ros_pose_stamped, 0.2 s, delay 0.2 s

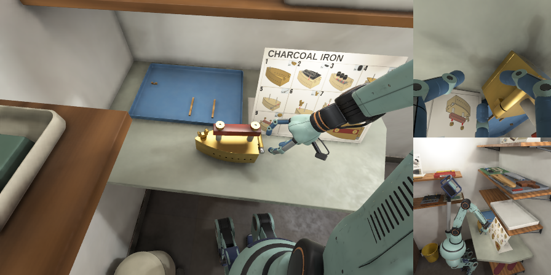R 323 -65 62, 15 45 -88, 9 88 46, 54, tips 0 -35 147, 30 17 146, -30 18 146. Base. Head -7 59. Camera 48 203 597, 51 -6 -86, -11 -99 0
pose: {position: {x: 0.3231, y: -0.0655, z: 0.0619}, orientation: {x: 0.061, y: 0.968, z: 0.235, w: 0.064}}
gripper: {position: 0.0541}
thumb: {thumb_x: 0.0000, thumb_y: -0.0349, thumb_z: 0.1466}
index: {index_x: 0.0300, index_y: 0.0175, index_z: 0.1465}
middle: {middle_x: -0.0305, middle_y: 0.0182, middle_z: 0.1463}
base: {forward: 0.0000, left: 0.0000, turn_left: 0.000}
head: {pan: -0.114, tilt: 1.029}

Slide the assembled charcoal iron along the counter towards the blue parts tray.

pose: {position: {x: 0.3088, y: -0.0840, z: 0.1161}, orientation: {x: 0.061, y: 0.991, z: -0.007, w: 0.115}}
gripper: {position: 0.0546}
thumb: {thumb_x: 0.0000, thumb_y: -0.0346, thumb_z: 0.1465}
index: {index_x: 0.0302, index_y: 0.0182, index_z: 0.1469}
middle: {middle_x: -0.0307, middle_y: 0.0181, middle_z: 0.1462}
